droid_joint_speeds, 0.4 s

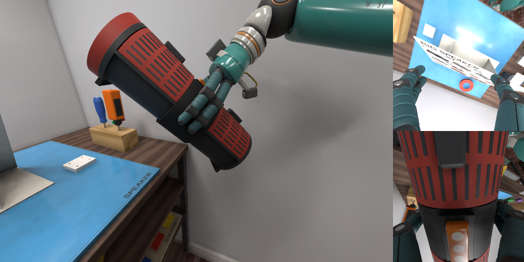R joints 66 52 -46 99 -76 67 52, 467 -40 1007, -1 70 -72, -100 -1 1, 104, tips 0 -61 146, 12 60 147, -12 60 147. L joints 97 89 -69 87 106 -105 16, 443 427 1144, 1 -1 -100, -99 12 -1, 123, tips 0 71 146, 12 -70 146, -12 -70 146. Torso joints 484. Base. Head -9 23. Camera 200 -15 1077, 91 -15 -39, -16 -99 0

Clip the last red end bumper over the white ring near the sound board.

[-0.01, -0.01, -0.01, -0.01, 0.00, 0.00, -0.01, 0.29, 0.000, 0.000, 0.000, 0.000, 0.000, 0.000, 0.000, 0.000, 0.000, -0.45, 0.25, -0.09, -0.08, -0.07, 0.41, -0.20, 0.02, 0.000, 0.000, 0.000, 0.000, 0.000, 0.000, 0.000, 0.000, 0.000, 0.002, 0.000, 0.000, 0.000, 0.00, 0.00]
